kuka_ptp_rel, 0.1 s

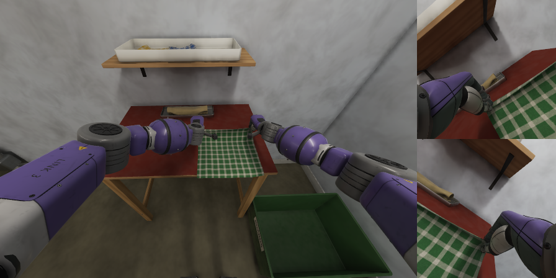R joints 67 35 -76 61 5 -24 73, 679 -233 75, 43 1 -90, 90 3 43, 0, tips 14 39 125, 18 50 125, 4 49 126, -12 47 122. L joints 82 12 -107 58 7 -46 103, 670 44 75, 43 2 -90, -90 -3 -43, 0, tips 15 -44 124, 22 -51 125, 4 -51 126, -13 -47 122. Torso joints 524. Base. Head 0 46. Camera 104 0 581, 70 0 -72, 0 -100 0

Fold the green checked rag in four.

R: PTP_REL {A1 -0.26, A2 2.19, A3 0.22, A4 4.45, A5 0.18, A6 -2.28, A7 0.16}
L: PTP_REL {A1 1.53, A2 1.49, A3 -1.33, A4 4.46, A5 0.56, A6 -2.51, A7 1.06}
